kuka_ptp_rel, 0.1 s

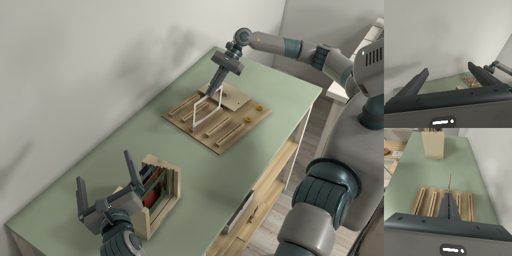R joints 58 52 -53 88 -73 72 -57, 662 -251 160, 11 71 -70, 99 -15 0, 2. L joints -12 68 34 117 -63 41 -10, 570 436 408, 77 -63 -12, -54 -74 41, 128. Torso joints 720. Base. Camera 32 896 1223, 38 -61 -70, -83 -55 4

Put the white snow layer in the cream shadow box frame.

R: PTP_REL {A1 1.90, A2 -0.53, A3 -0.22, A4 0.74, A5 -0.06, A6 1.27, A7 1.98}
R: GRIP(0.0)
L: PTP_REL {A1 0.04, A2 0.03, A3 -0.08, A4 -0.04, A5 0.03, A6 -0.03, A7 -0.03}
